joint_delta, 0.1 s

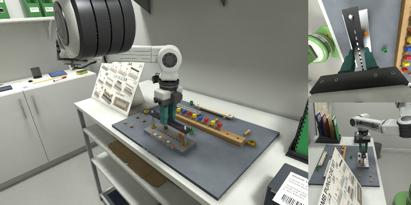R joints -85 79 105 127 -72 -89 46, 599 118 101, -5 4 -100, 100 0 -5, 30. Torso joints 485. Base. Camera 169 -333 443, 58 71 -40, 75 -66 -7

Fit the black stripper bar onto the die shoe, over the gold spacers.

R485494505503509514510471
